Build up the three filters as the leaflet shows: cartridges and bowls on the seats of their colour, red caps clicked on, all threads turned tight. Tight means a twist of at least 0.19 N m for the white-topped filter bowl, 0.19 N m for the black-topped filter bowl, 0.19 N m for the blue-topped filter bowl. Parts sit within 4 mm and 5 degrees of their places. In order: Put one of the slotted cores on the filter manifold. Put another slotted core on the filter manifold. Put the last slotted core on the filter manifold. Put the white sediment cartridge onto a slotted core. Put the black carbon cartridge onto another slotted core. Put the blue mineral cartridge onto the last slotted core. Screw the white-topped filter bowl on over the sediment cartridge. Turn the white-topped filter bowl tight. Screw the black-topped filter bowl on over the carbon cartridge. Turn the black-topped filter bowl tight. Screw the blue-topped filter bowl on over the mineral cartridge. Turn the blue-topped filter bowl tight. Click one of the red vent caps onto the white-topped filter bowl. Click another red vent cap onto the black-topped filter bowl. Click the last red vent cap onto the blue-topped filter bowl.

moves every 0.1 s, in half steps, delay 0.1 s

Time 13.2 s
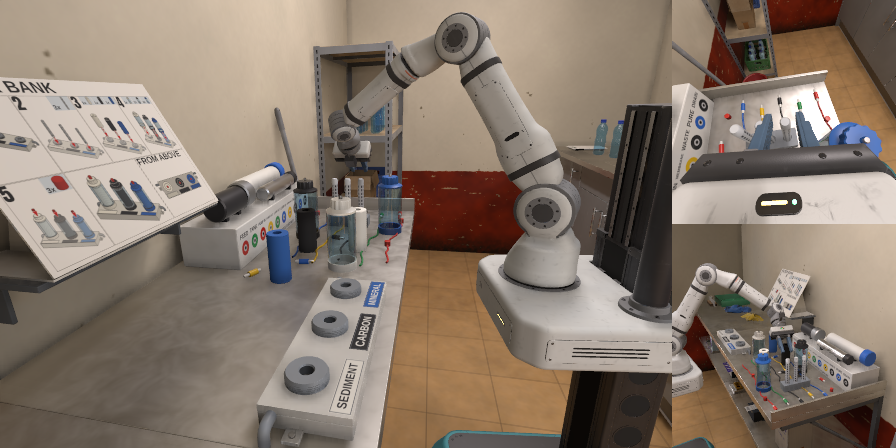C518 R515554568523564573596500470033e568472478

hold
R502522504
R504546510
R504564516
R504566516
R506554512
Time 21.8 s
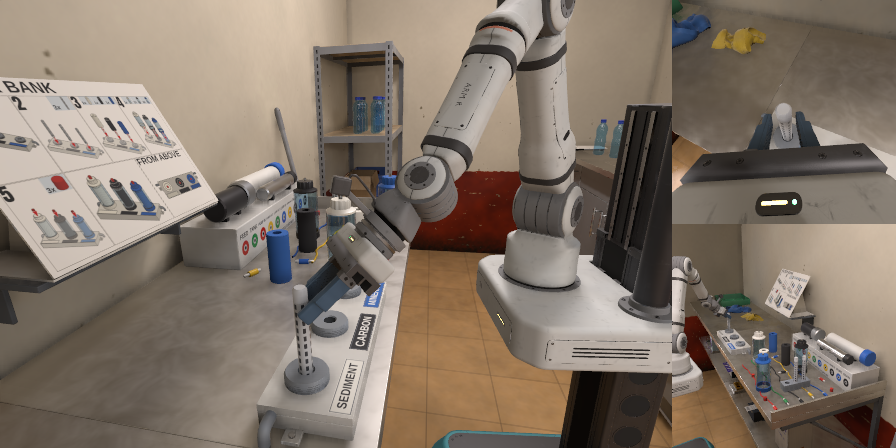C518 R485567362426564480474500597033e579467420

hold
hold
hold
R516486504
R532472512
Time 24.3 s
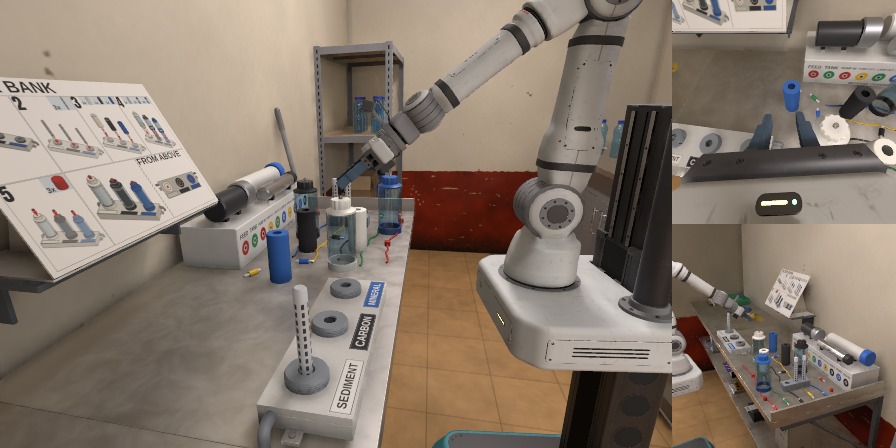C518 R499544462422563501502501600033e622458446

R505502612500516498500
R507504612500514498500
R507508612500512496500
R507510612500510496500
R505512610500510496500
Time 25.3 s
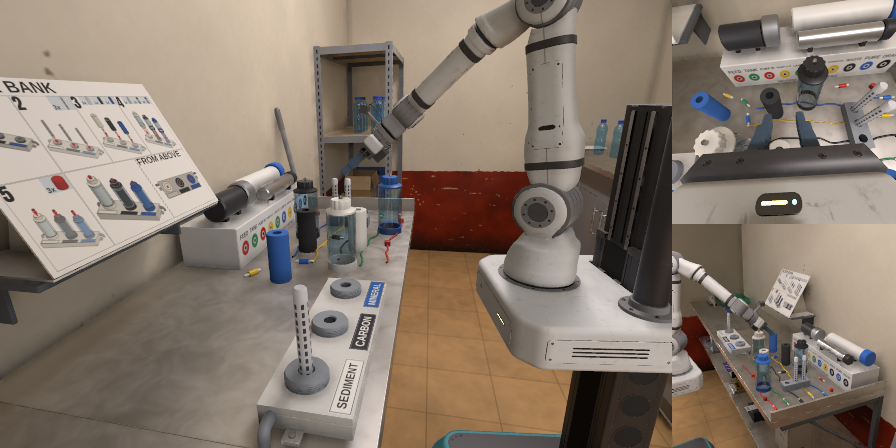C518 R502548521427567514521502598033e600459458

R505514608
R505514608500500502500
R505514608502498502500
R505514608504496502500
R505512602504496504500
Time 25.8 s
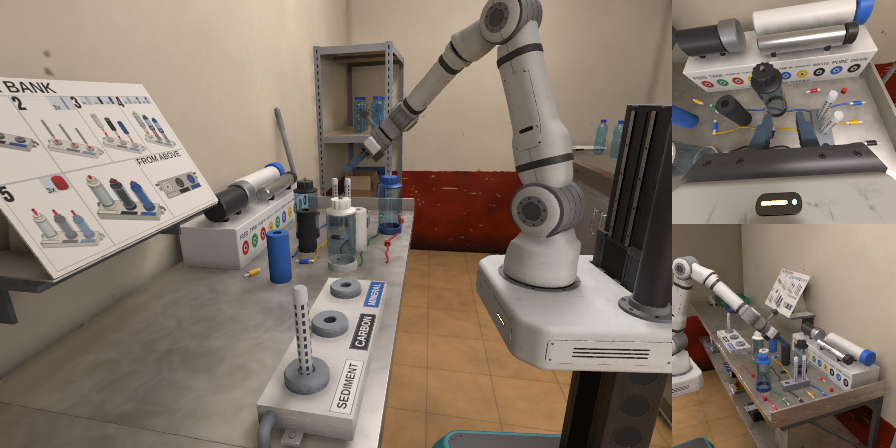C518 R504552550427567513520503598033e591464477

R505510592504496504500
R504508568
R502506544504498502500
R500502520
R500500506
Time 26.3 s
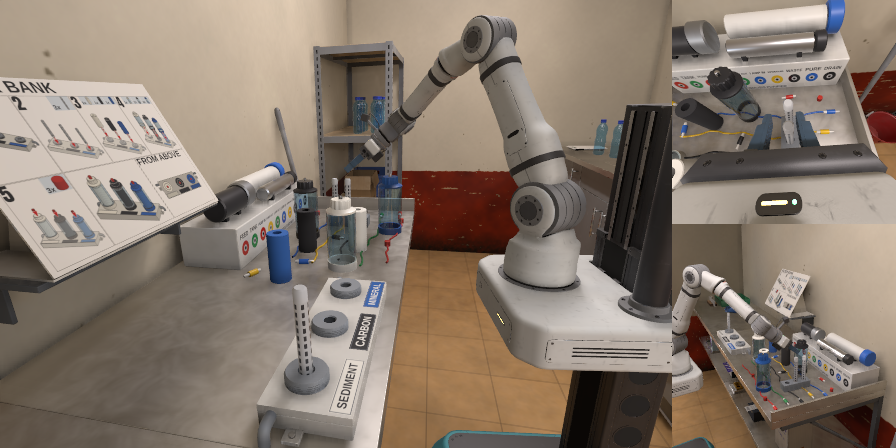C518 R505555571425565512517500599033e587471492

hold
hold
R500498500
hold
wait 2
R502522498
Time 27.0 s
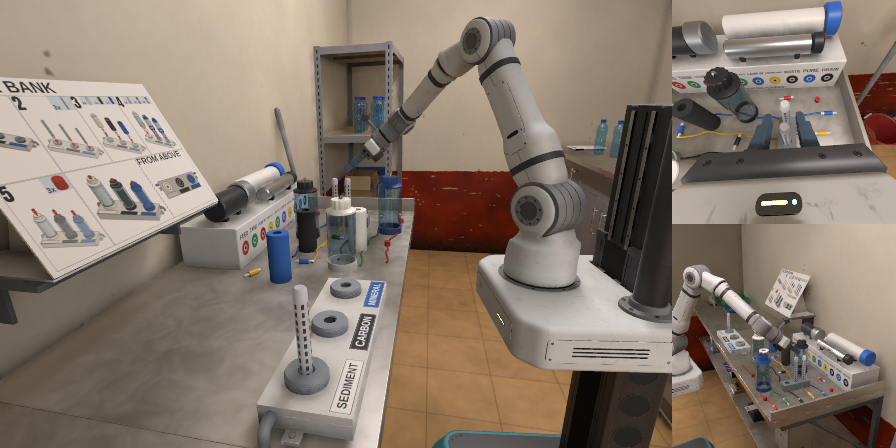C518 R505555572424564513517500599033e587471493

R502546498
R496566500
R490568502
R490558500
R492538500
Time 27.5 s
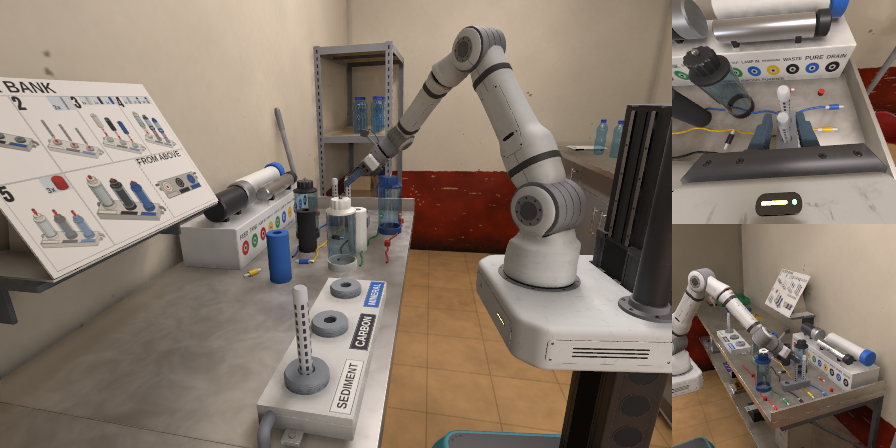C518 R504569572424564513516500599033e584475498

R496518500
R500506500
hold
R502498500500500500467
hold
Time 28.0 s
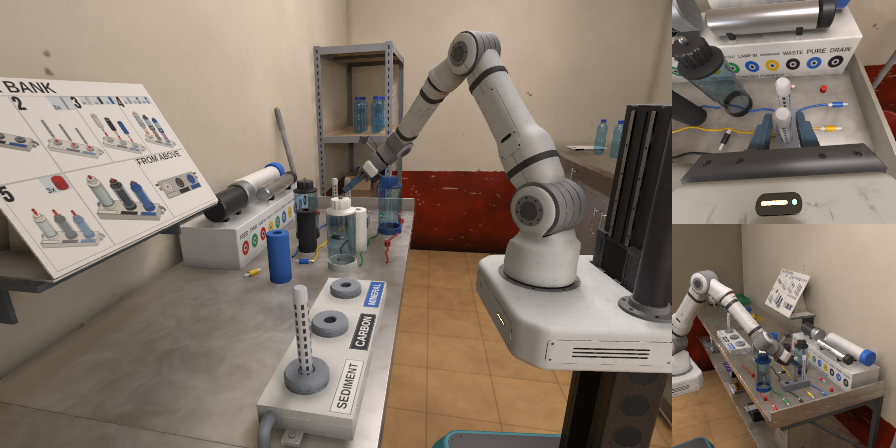C518 R503572572424564513516500599033e582477500

hold
hold
hold
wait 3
R500478500
R498452500
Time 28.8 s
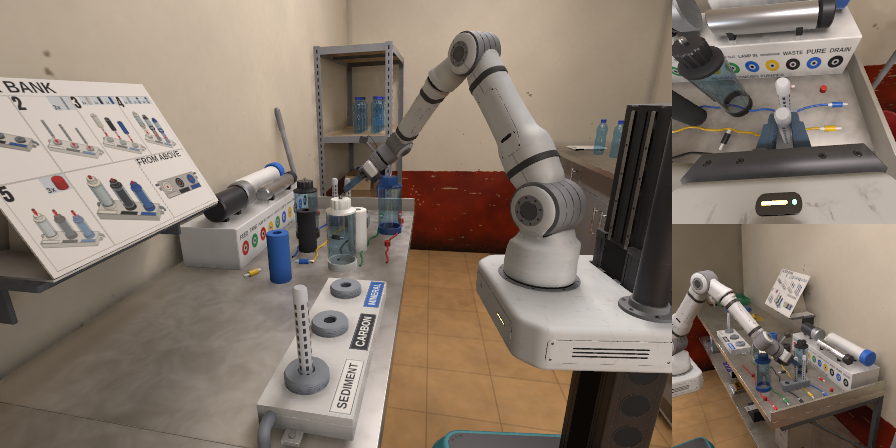C518 R503572572424564513516500599019e582477500

R498426496
R496416488500496500500
R486426454500490500500
R473444418500482500500
R467456396500478500500
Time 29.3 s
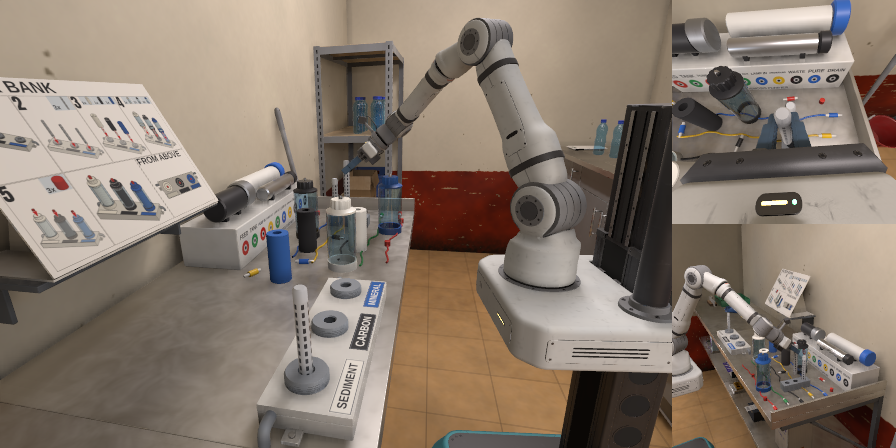C518 R503557570424564511515500599019e586471491

R467462394498478500500
R467462394498478500500
R467460394500476500500
R467460394500476500500
R467460394498478500500
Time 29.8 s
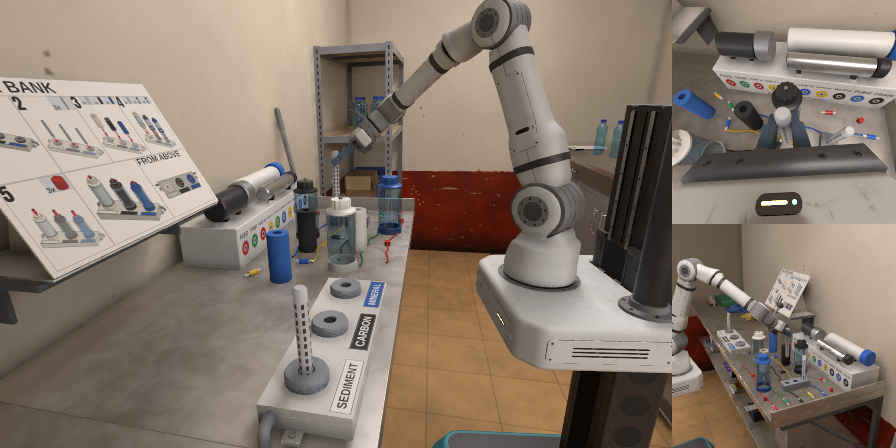C518 R494545543424565497496500600019e588464477

R467460394498478500500
R469462394500476502500
R471464392500476502500
R473466392498476500500
R477474388498476500500
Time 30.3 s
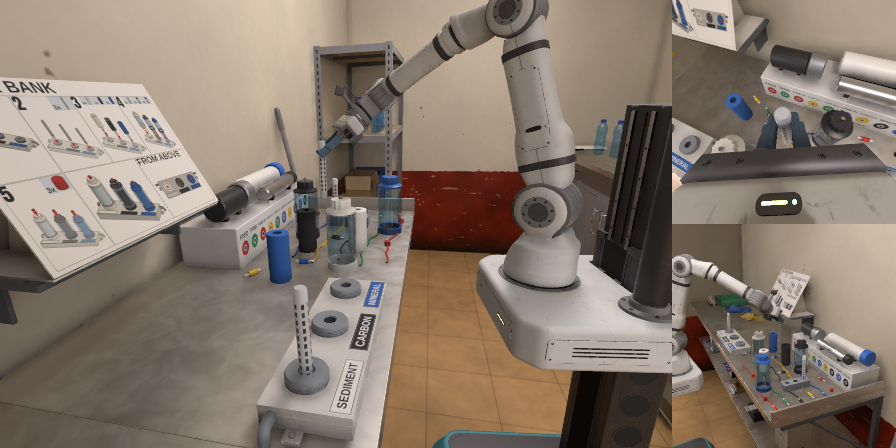C518 R485534512426564480473500596019e591461465

R481482386500476500500
R487488384500476500500
R491496384500476500500
R495504384498474500500
R501512384498474500500
